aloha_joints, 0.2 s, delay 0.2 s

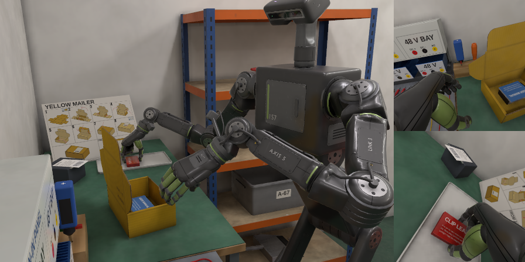R joints 6 37 50 77 38 -78 -31, 358 -666 19, 0 -1 -100, 95 -31 0, 33, tips 15 13 124, 15 78 125, 6 43 69, -10 40 61, -21 40 55. L joints 56 36 -58 118 39 -72 77, 490 27 173, 6 -47 -88, -100 3 -8, 63, tips 14 -8 124, 21 -86 125, 4 -86 125, -13 -87 121, -27 -89 109. Torso joints 455. Base. Camera 877 761 556, -50 -82 -27, -85 52 -3
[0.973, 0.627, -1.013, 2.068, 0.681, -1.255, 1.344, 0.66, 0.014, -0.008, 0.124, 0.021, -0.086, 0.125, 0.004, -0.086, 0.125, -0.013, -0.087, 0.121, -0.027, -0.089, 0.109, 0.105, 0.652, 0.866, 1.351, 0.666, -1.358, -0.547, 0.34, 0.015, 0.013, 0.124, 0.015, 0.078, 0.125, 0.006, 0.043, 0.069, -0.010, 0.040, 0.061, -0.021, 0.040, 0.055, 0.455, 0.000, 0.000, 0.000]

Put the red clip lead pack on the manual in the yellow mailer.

[0.973, 0.627, -1.013, 2.068, 0.681, -1.255, 1.344, 0.66, 0.015, -0.008, 0.124, 0.021, -0.086, 0.125, 0.004, -0.085, 0.125, -0.013, -0.086, 0.121, -0.027, -0.088, 0.109, 0.112, 0.679, 0.869, 1.398, 0.671, -1.420, -0.510, 0.19, 0.016, 0.031, 0.122, 0.017, 0.060, 0.122, 0.006, 0.043, 0.065, -0.010, 0.041, 0.058, -0.021, 0.040, 0.053, 0.455, 0.000, 0.000, 0.000]
